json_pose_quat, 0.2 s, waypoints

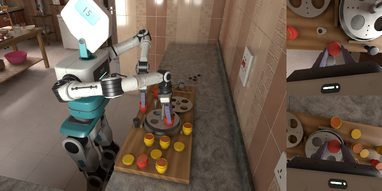R 561 -63 124, 18 1 -98, 2 -100 0, 57. L 366 99 88, -1 0 -100, 20 -98 0, 56. Base. Camera 652 -1007 832, -22 83 -51, 97 24 -1
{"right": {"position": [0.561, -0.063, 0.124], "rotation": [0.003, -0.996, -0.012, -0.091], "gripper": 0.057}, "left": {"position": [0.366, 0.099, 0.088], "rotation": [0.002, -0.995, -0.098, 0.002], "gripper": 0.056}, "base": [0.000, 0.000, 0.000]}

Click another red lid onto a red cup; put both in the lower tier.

{"right": {"position": [0.561, -0.063, 0.112], "rotation": [0.004, -0.996, -0.012, -0.091], "gripper": 0.047}, "left": {"position": [0.366, 0.099, 0.078], "gripper": 0.047}}
